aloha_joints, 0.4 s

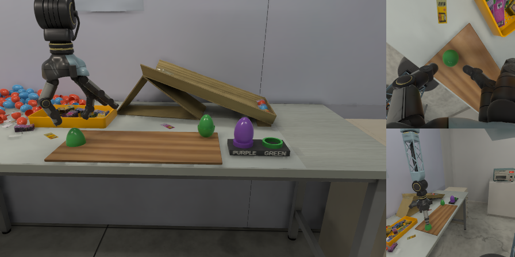R joints -12 81 0 99 -2 0 53, 593 114 98, 1 1 -100, 77 -64 0, 58, tips 0 -42 176, 30 122 159, 0 40 179, -30 125 157. Torso joints 909. Camera -148 -324 355, 93 10 -35, 11 -99 1
[-0.205, 1.409, 0.004, 1.733, -0.031, -0.007, 0.933, 0.38, 0.000, -0.042, 0.176, 0.030, 0.122, 0.159, 0.000, 0.040, 0.179, -0.030, 0.125, 0.157, 0.909]

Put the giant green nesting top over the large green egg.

[-0.206, 1.486, 0.004, 1.661, -0.025, -0.012, 0.929, 0.38, 0.000, -0.042, 0.176, 0.030, 0.126, 0.156, 0.000, 0.040, 0.179, -0.030, 0.125, 0.157, 0.909]
